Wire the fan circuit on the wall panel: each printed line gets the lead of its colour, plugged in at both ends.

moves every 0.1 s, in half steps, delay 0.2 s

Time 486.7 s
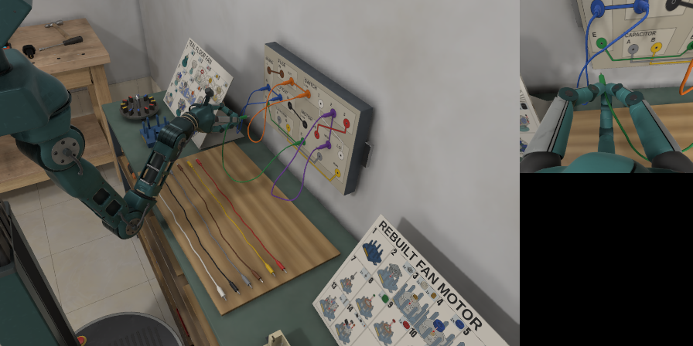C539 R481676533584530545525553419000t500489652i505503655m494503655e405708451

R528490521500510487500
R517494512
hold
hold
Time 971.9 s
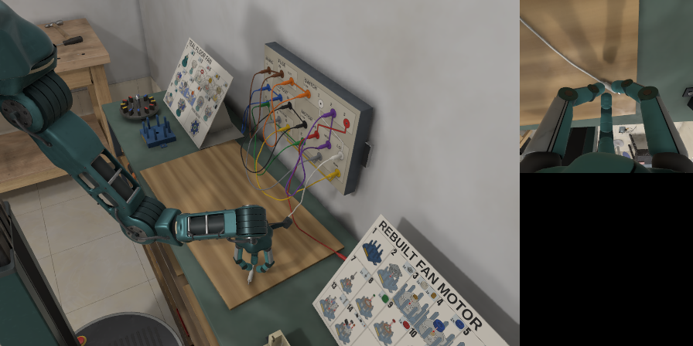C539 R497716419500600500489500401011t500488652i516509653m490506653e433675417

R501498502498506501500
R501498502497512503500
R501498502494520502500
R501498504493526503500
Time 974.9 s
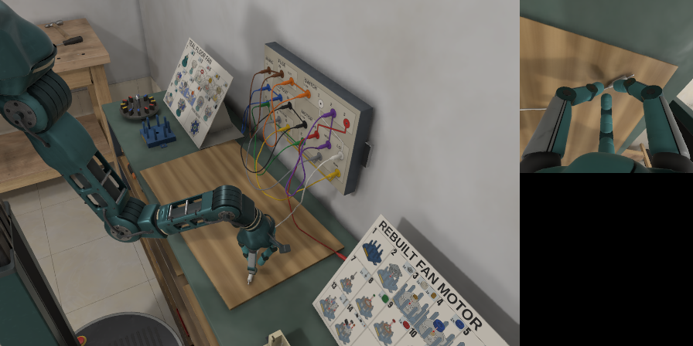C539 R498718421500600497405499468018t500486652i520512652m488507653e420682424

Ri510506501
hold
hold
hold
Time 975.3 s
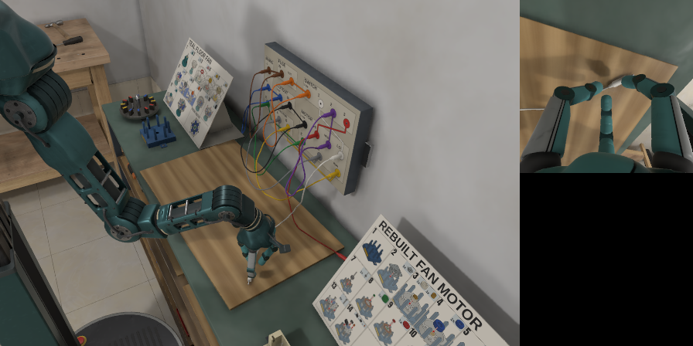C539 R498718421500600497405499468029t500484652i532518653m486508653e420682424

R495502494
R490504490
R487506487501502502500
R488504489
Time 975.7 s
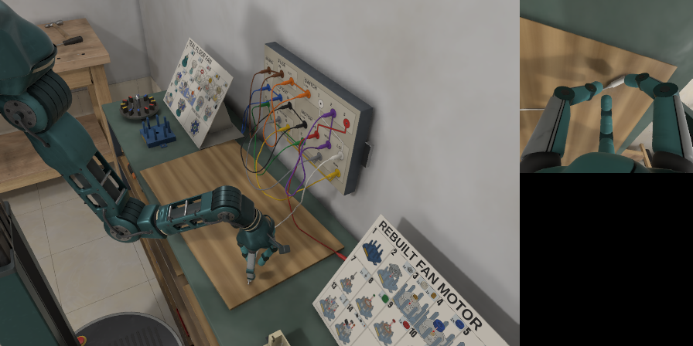C539 R498718420500600497405499468031t500484652i535520653m486508653e420682424

hold
hold
hold
hold
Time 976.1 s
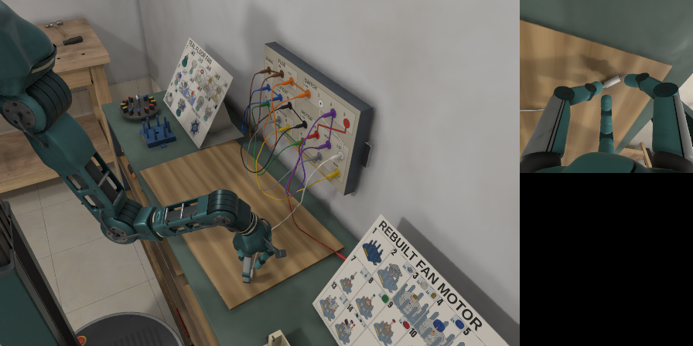C539 R496719419499600498405499469031t500484652i535520653m486508653e418683423

R500500500
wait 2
R500506500
R500512503500500497500
R500518503
R500518500
R500516500
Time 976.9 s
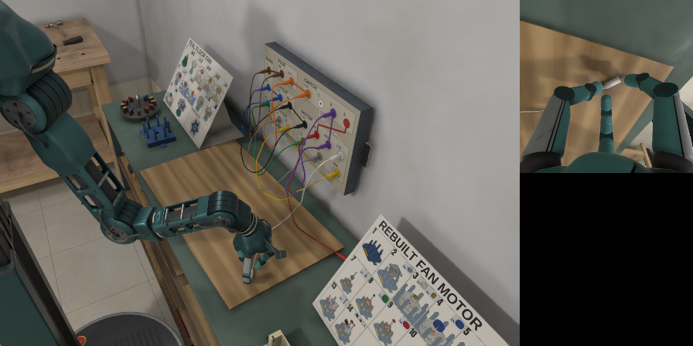C539 R496720419500600498405499469031t500484652i535520653m486508653e417683423

R500512500
R500508500i501501499
hold
Ri500500499
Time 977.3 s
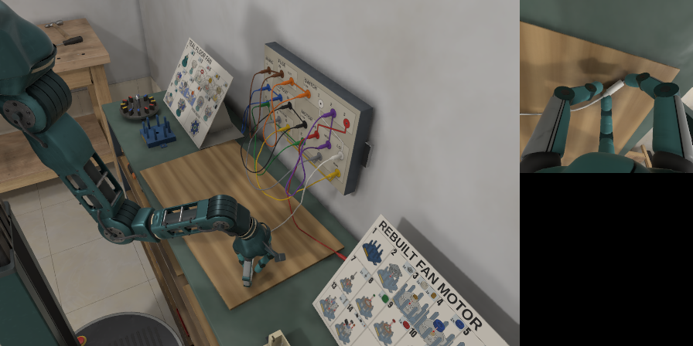C539 R496723419500600498405500469032t500484652i536521653m486508653e416683424

Ri499499500m500500499
hold
Ri498499501
Rt500508500i497498502m506496500
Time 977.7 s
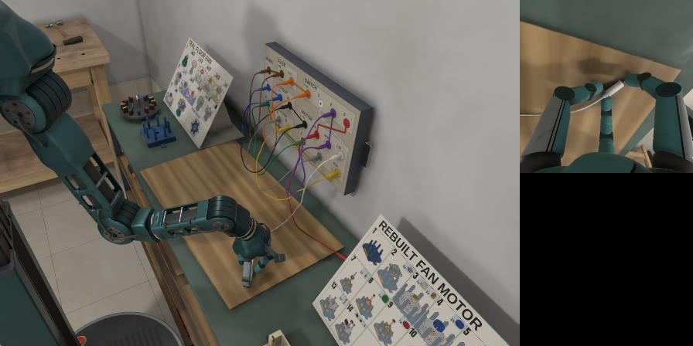C539 R496723419501600498405500468032t500484652i536521652m486508652e416683424

Rt500512500
Ri497498502
R500504503m505497500
Ri498499499m508495498
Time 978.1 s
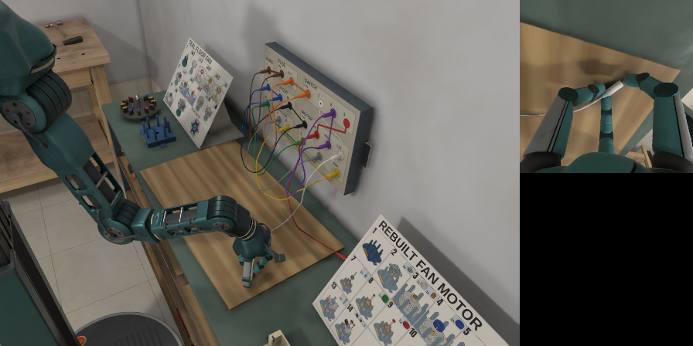C539 R496723419501600498405500469025t500490653i535520653m489506653e416683424

Ri498499497m511494497
R500506500501500502500i499499497m513493495
Ri498499497m510494495
Ri499500498m509495494
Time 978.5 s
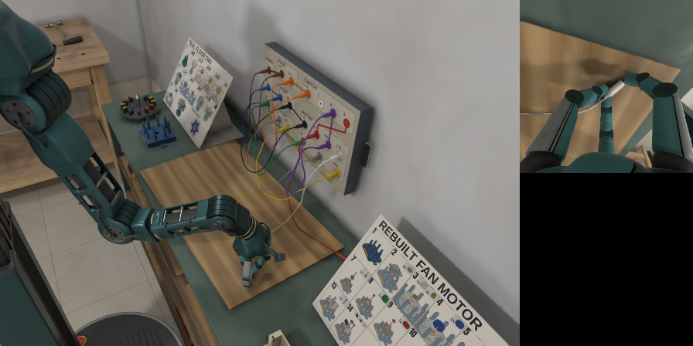C539 R496723419501600498405500469021t500494653i536521653m493504653e416683424

Ri500500499m503498497
Ri501501501m500500498
Ri502501503m498501500
Ri500500503
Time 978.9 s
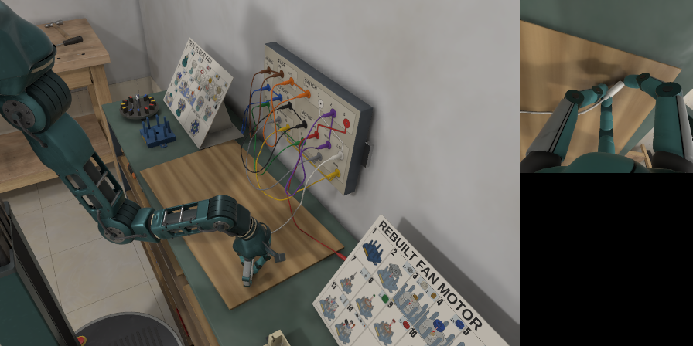C539 R496723419500600498405500469017t500494653i534520650m495503652e416683424

Ri500500502
hold
Ri499499500m501500500
hold
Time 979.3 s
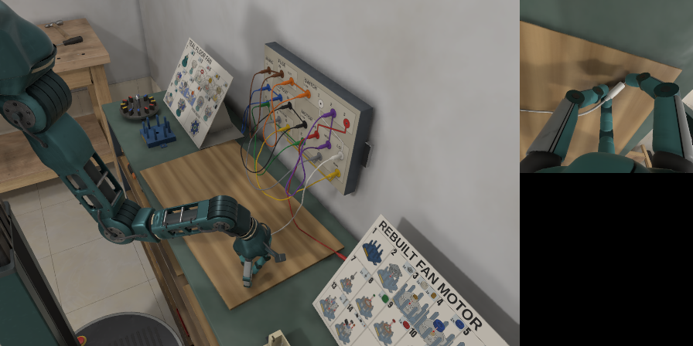C539 R496723419500600498405500469020t500495653i536521653m492505653e416683424

R499504498494500502500i498499499
R498502501481500505500i498499498
R500500503467500506500
R500500503461500506500i500500499
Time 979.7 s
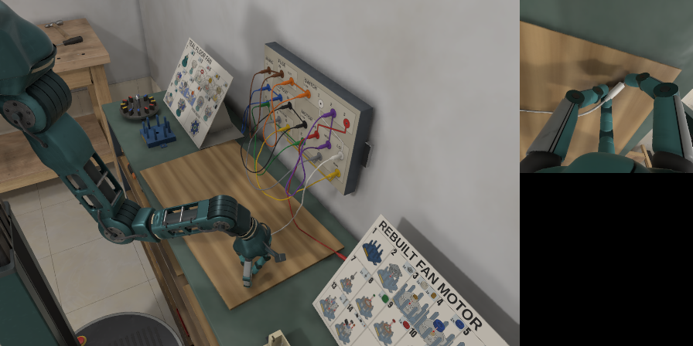C539 R496723419500600497405499469021t500495653i535520653m492505653e416683424

R500498503459500507500i501501501
R500498500459500507500m502499499
R501498502459500507500
R503498503459500507500
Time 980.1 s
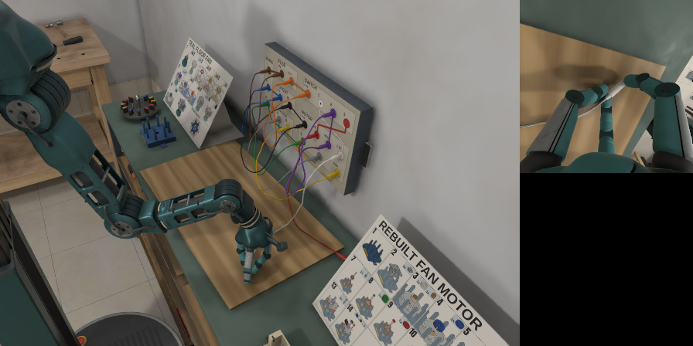C539 R496723419495596472405486470020t500494653i534520652m491505653e418683428

R501498504459500507500
R500498503461500506500
R500498503461500506500
R501500502461500506500m501500500
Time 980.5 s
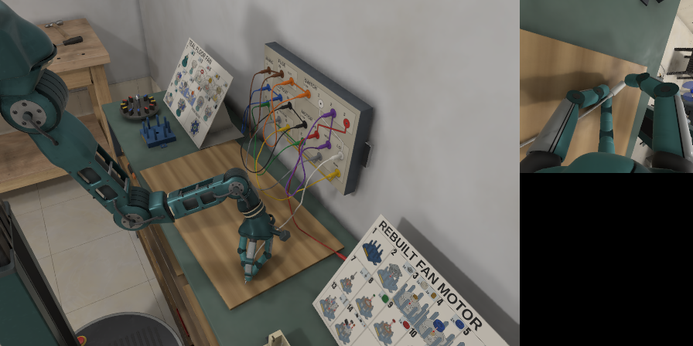C539 R496722418489583446407472477019t500496653i535520653m492504653e422681434

R501500502467500506500
R500500500480500504500
hold
hold
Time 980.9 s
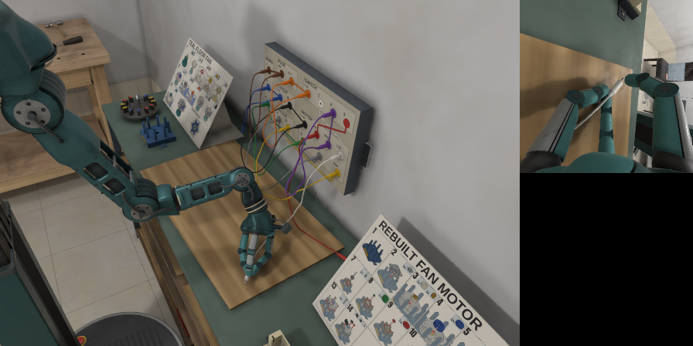C539 R496721418485565426408462486021t500495653i535520653m491505653e425679439

hold
hold
R500502500
hold
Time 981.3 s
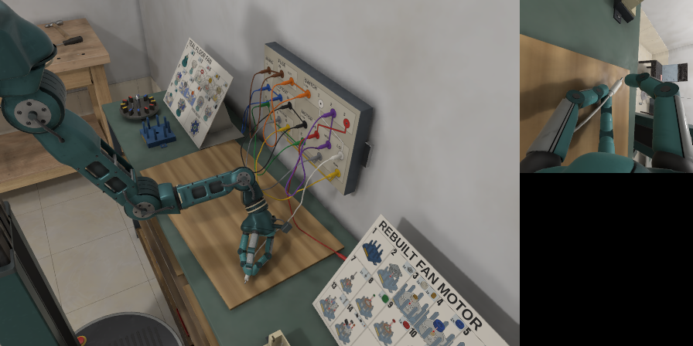C539 R496721418485563423409462487021t500495653i535520653m491505654e425679440

R500502500
hold
hold
Rt500501499i497498500
Rt500498500i496497502
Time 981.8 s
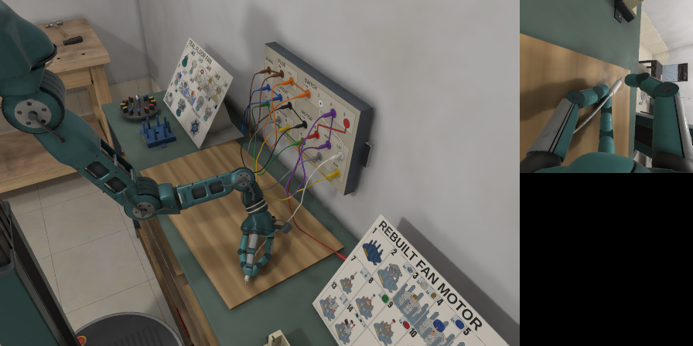C539 R496722418485563424409462487021t500495653i535520653m491505654e425679440

Rt500497500i496497502
Ri496497502
Ri495497501
Ri495497501
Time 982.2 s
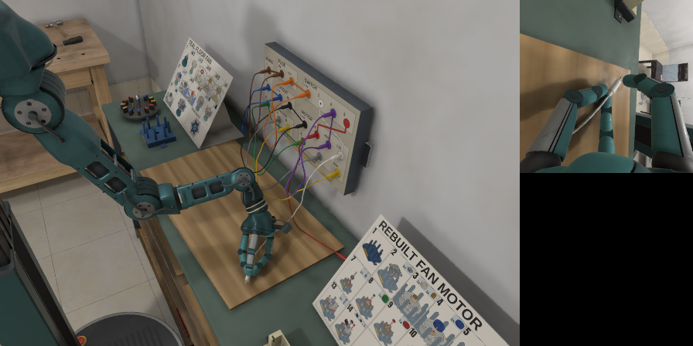C539 R496722418485563424409462487020t500493653i532518654m491505653e425679440

Ri495497501
Ri495497501
Ri495497500
Ri494497500
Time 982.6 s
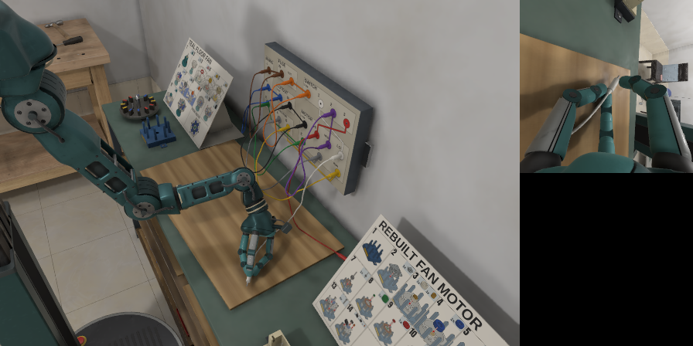C539 R496722418485563424409462487016t500492653i526515656m492505653e425679440

Ri493496499
Ri493496499
Ri493496498
Ri493496498
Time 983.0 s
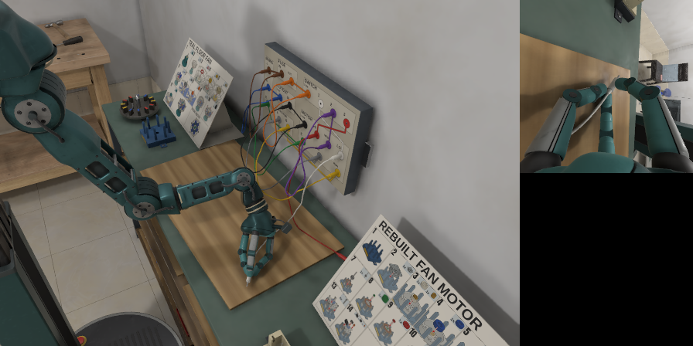C539 R496722418485563424409462487011t500492653i520512656m492505653e425679440

Ri493496498
Rt500500499m503499498
Rt500500498m504498497
hold
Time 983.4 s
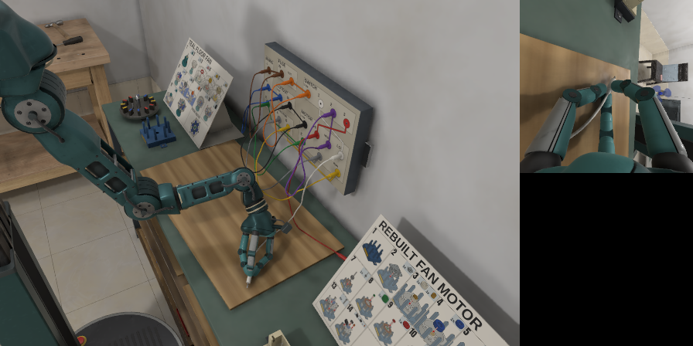C539 R496722418485563424409462487007t500492653i515509655m492505653e425679440

Rt500501498m505497496
R497492500t500502499i495497498m506497497
R495482497
R491472495
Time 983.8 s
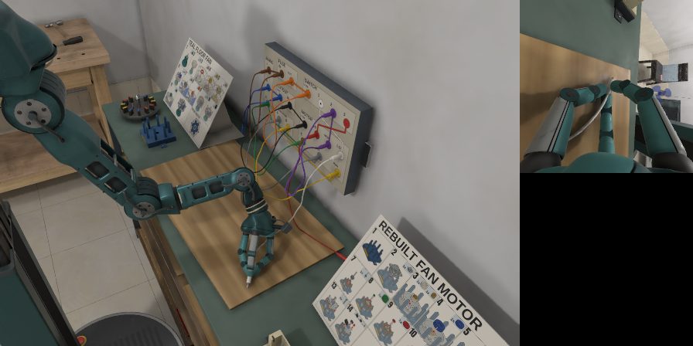C539 R496722418485563424409462487006t500491651i514508655m492504652e425679440

R491470495
R495478497
hold
hold
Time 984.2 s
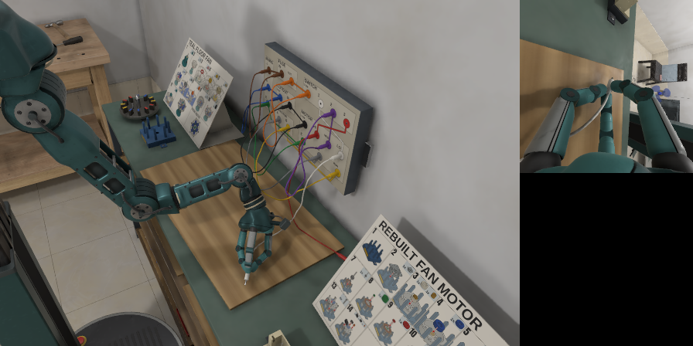C539 R494717417485563424409462486006t500492651i514508655m493504652e424679439

hold
hold
hold
hold
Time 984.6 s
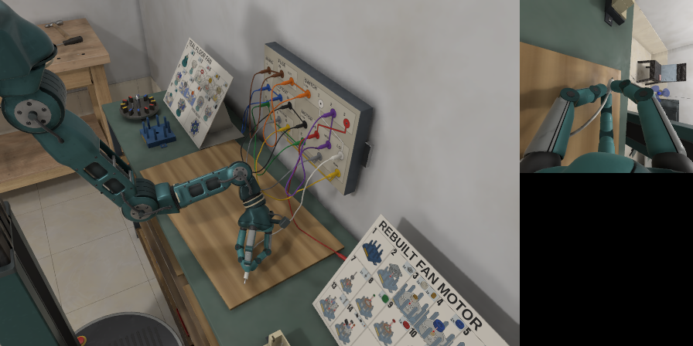C539 R494716417485563424409462487006t500492651i514508655m493504652e424679439

hold
R500498500
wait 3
R489500512501498502500
R479500525505496503500
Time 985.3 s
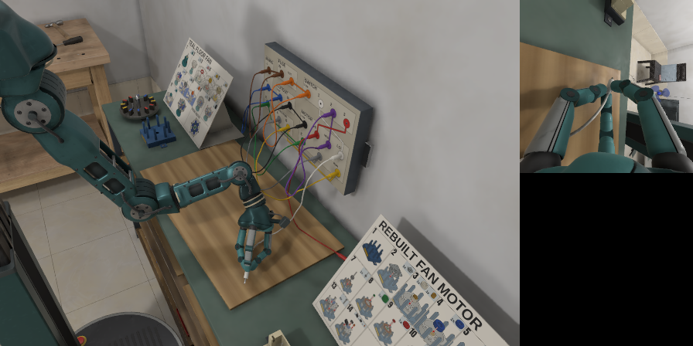C539 R494715417485563424409462487006t500492651i514508655m493504652e424679439

R470498532509488505500
R468494536515482509500
R466490538519476511500
R466486538520472509500
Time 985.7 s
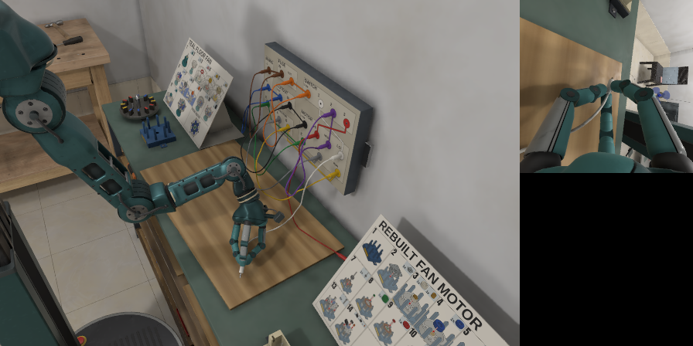C539 R489715422488566426411460479006t500492651i514508655m493504652e421681439

R468484536520468509500
R474482534521468506500
R477478532519468505500
R477476529520468502500
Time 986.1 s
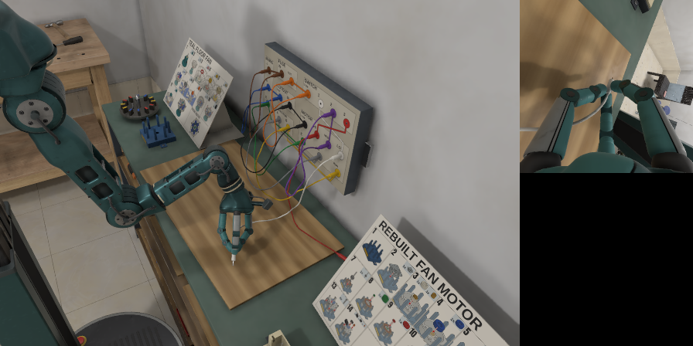C539 R483712431498576435420460455006t500492651i514508655m493504652e413684438

R480476526518468501500
R483476524519468498500
R485476523517468496500
R485476523518466493500
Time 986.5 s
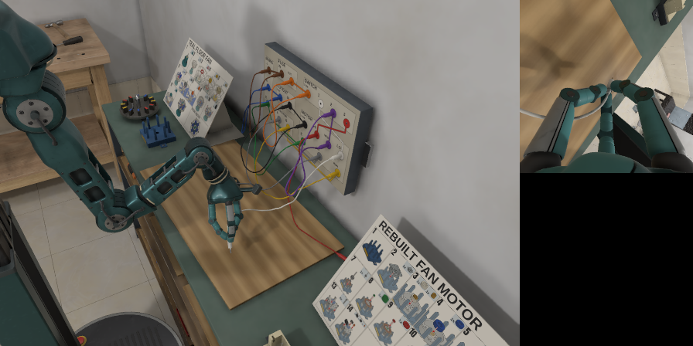C539 R479708437513584447434467432006t500492651i514508655m493504652e407685435

R486474521517466492500
R488474520517468492500
R489474519517468489500
R491474518517468486500
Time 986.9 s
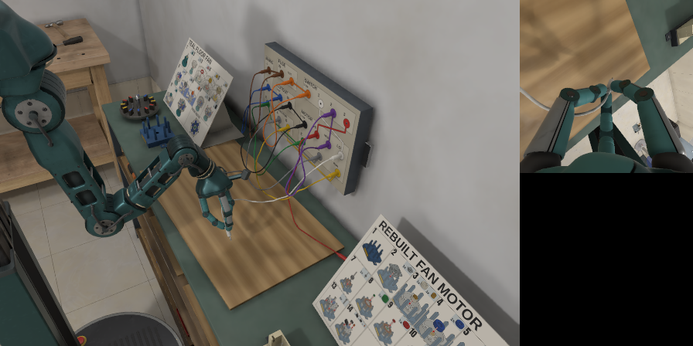C539 R477702443529588463452480415006t500492651i514508655m493504652e402687432

R494474518516470485500
R494474518515470483500
R495474517515470483500
R497472515515470480500
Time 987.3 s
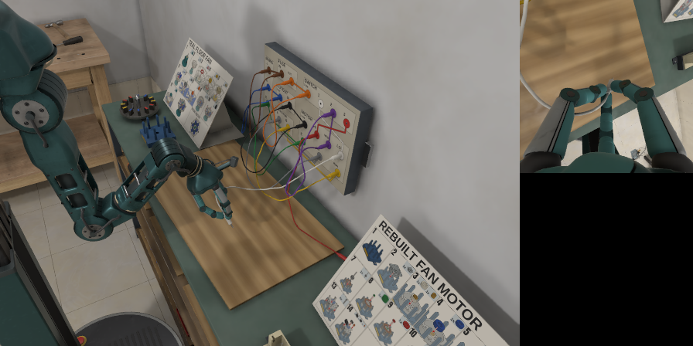C539 R476697447545588482472495404006t500492651i514508655m493504652e396688430

R497472515515472480500
R497472515514472479500
R499474514515472477500
R500474513514474476500
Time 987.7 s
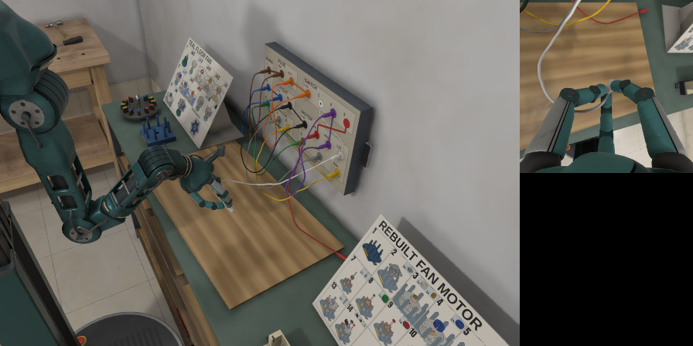C539 R475691451559581502493507401006t500492651i514508655m493504652e391688428

R501472514514474476500
R503472516514474476500
R504472515514476473500
R506472513514478473500
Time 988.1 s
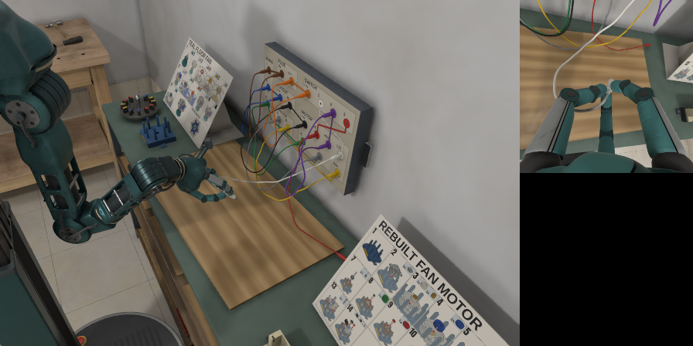C539 R476684455570568522515516402006t500492651i514508655m493504652e386688428

R506470513514478473500
R507468515516478472500
R510468515515478470500
R513466516515480470500
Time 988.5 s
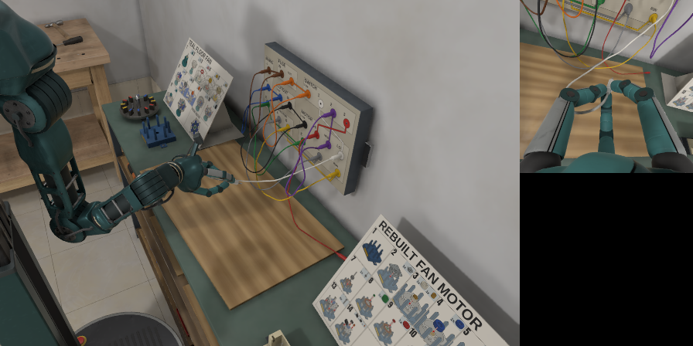C539 R477678459577550540534521408006t500492651i514508655m493504652e384688428

R517464517515480470500
R521458519516482472500
R530444527511486478500
R541430534507492487500
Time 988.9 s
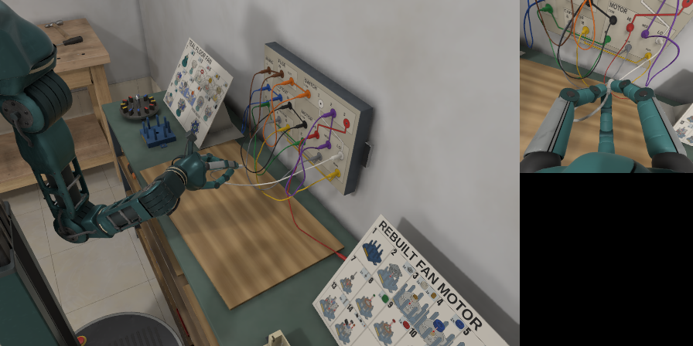C539 R480670462578528556552520417006t500492651i514508655m493504652e387688428

R554422538
R564422538
R574426538
R580434535
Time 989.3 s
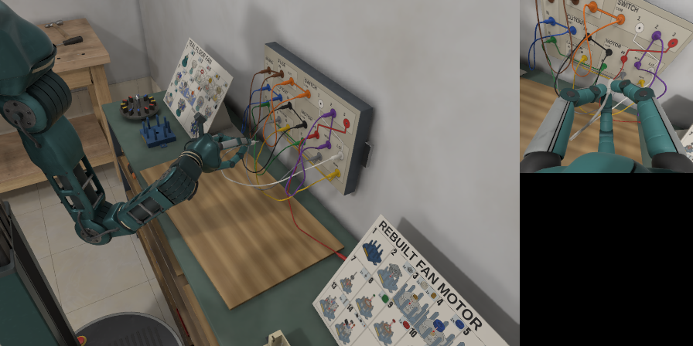C539 R490654469577519561558519421005t500492651i514508655m493504652e400687426

R587444535
R590454532
R585468529
R574478525
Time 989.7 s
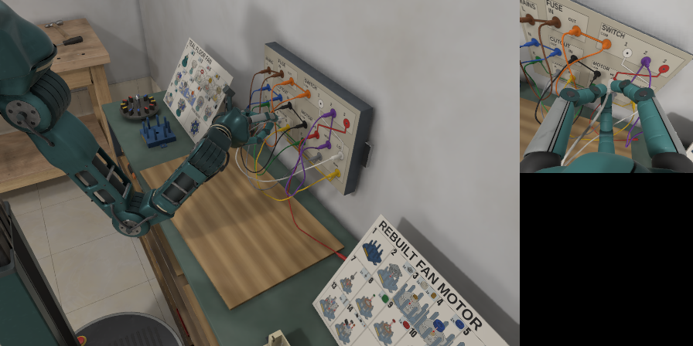C539 R508641476577519561558519421005t500492651i514508655m493504652e423681427

R558488517
R540494511
R522498505
hold
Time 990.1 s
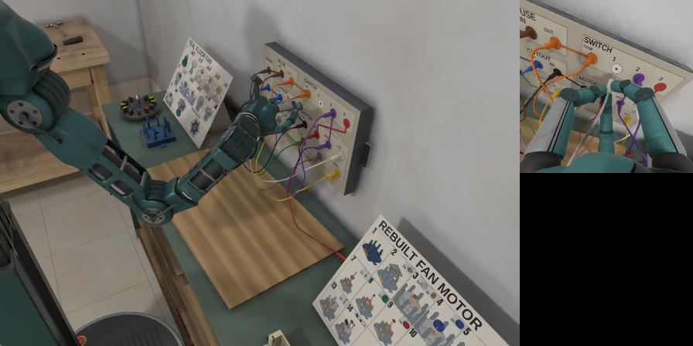C539 R522637481577519561558519421005t500492651i514508655m493504652e437673430

hold
hold
hold
hold
R509500508503500495500
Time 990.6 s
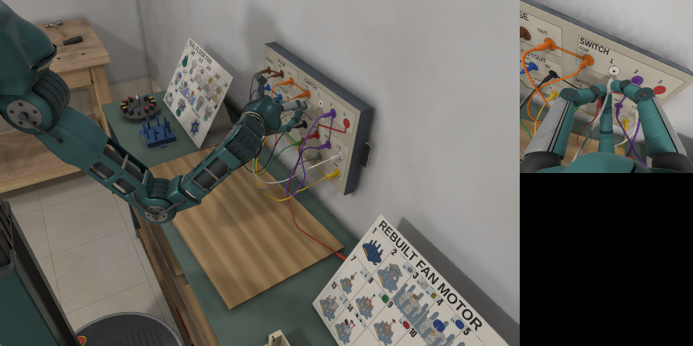C539 R524637481577519561558519421005t500492651i514508655m493504652e439671430

R519500513505500491500
R519500513504500492500
R516500510
R512502508
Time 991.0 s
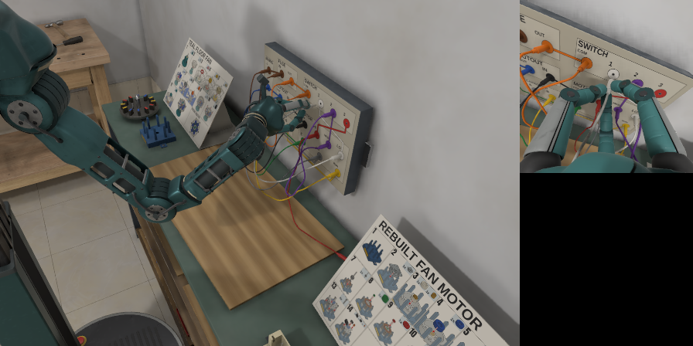C539 R527637483578515561558518421005t500492651i514508655m493504652e439671430

R509504505
R508502504
R508498504
R505498503
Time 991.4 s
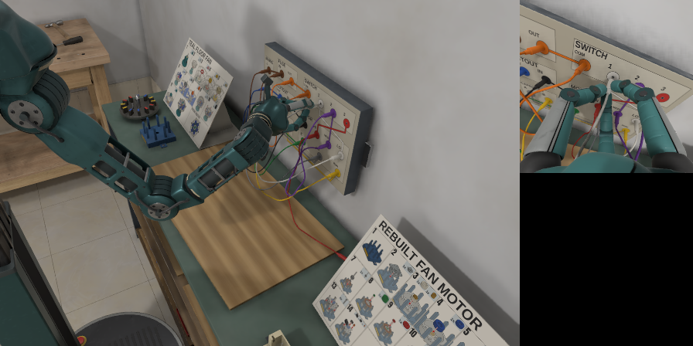C539 R529638484578514561559518421005t500492651i514508655m493504652e440670431

R504500502
hold
hold
hold
R505502503
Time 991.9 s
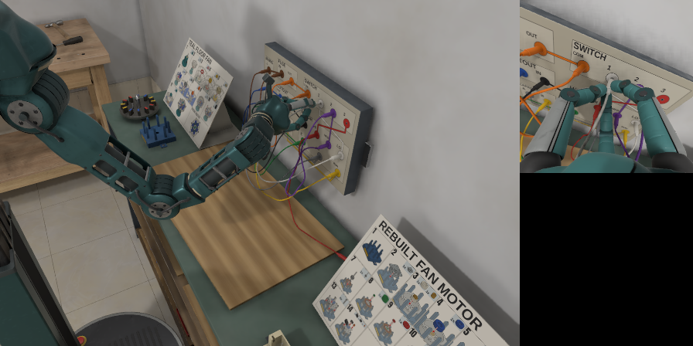C539 R530637485578514561559518421005t500492651i514508655m493504652e441670432

R507502505
R507500505
R507500505t500500502m500500501
hold
Rt500501502m500500502
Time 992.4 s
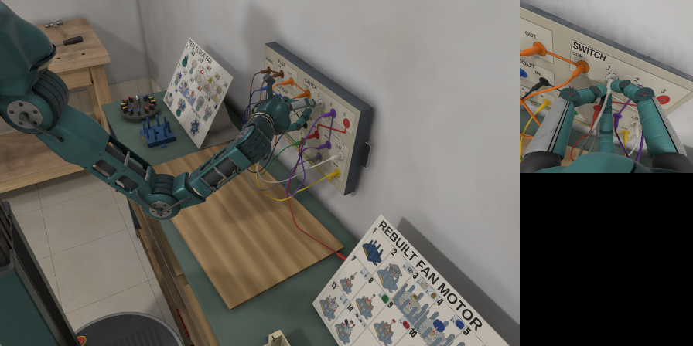C539 R530637485578514561559518421005t500492651i514508655m493504652e441669432

Rt500500502m501500501
R501500502t500501501m502499500
R501502502t500501499m503498498
hold
hold
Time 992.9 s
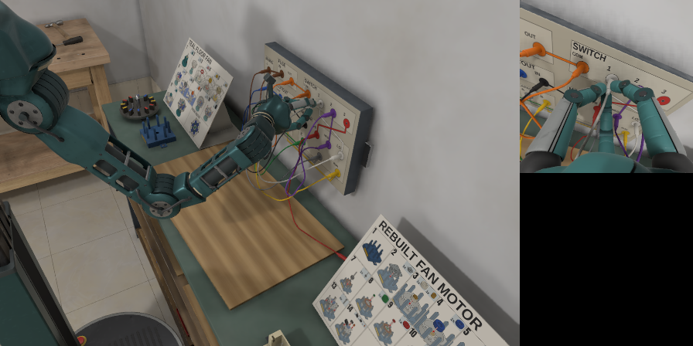C539 R530637485578514561559518421007t500491655i514508655m491505654e442669432

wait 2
Rt500501499i497498499m501499499
Rt500500499i499499500m501500500
Rt500499500i501500500m499500500
Ri501501500m499501500
Rt500498501i502501500m498501500
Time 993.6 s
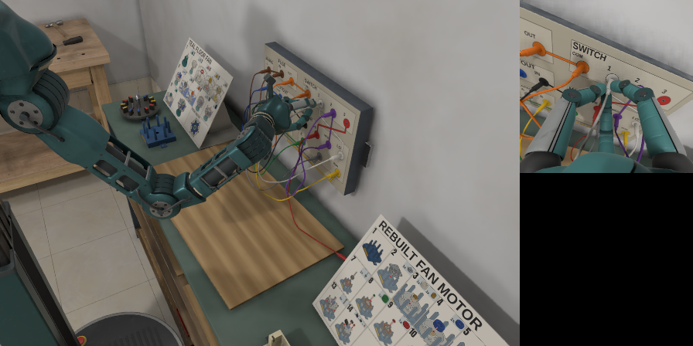C539 R531637485578514561559518421007t500491653i514508655m491505654e441669432

Rt500497500i502501500m498501500
Rt500493500i504502499m495503500
Rt500493499i502501498m495503499
Rt500496499i499500498
Rm498501499
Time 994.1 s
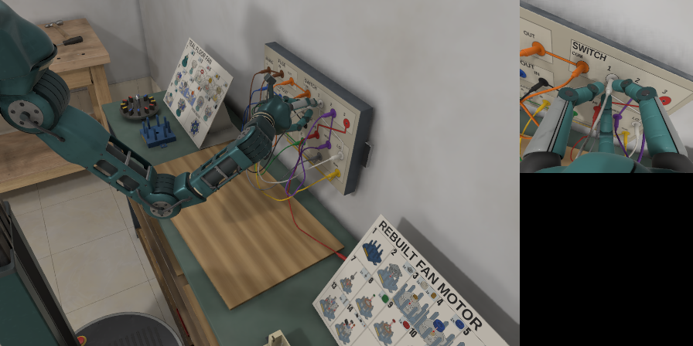C539 R531637485578514561559518421016t500485654i517510655m488507654e441669432

Ri498499499
R499500498502502496500
R499500498503506495500
R497500500505510493500
R497498500505514491500
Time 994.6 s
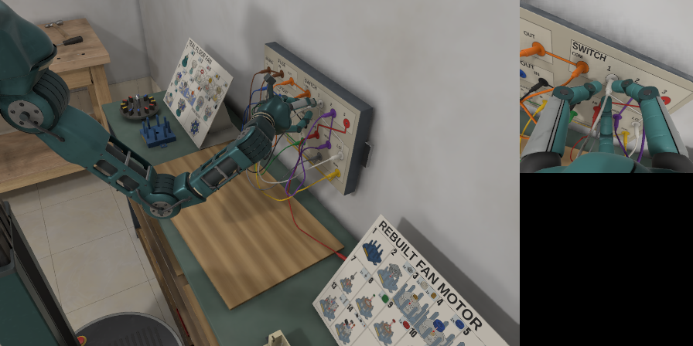C539 R531637485578513561558518421018t500483653i516509653m485509652e441670432

R497500500507514489500
R497500500507514489500
R497500500505512491500
R497498500504508492500m501500500
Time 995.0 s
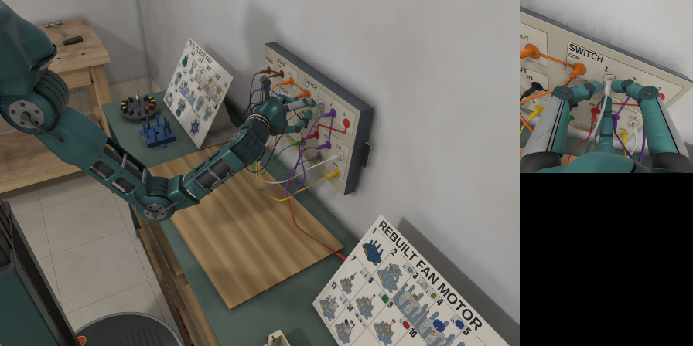C539 R530637485584506554552517417018t500483653i515509653m485509652e436673433

R499500498
hold
hold
hold
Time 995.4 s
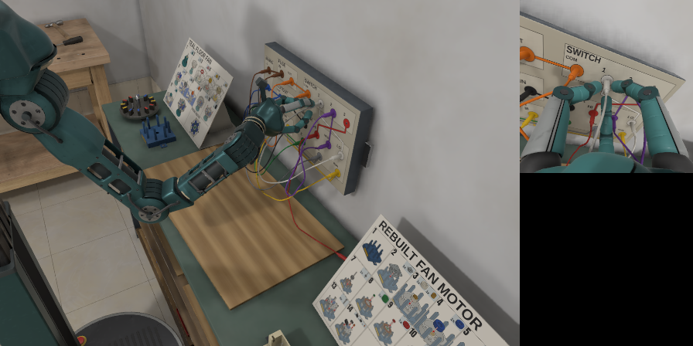C539 R530637485587500549548517414018t500483653i515509653m485509652e433675434

hold
Rt500505500i495497500m504498500
R500500500498502501500
Rt500505500i495497500m504498500
R500498500t500503498i496498498m503498498
Rt500511495i486492492m513492493
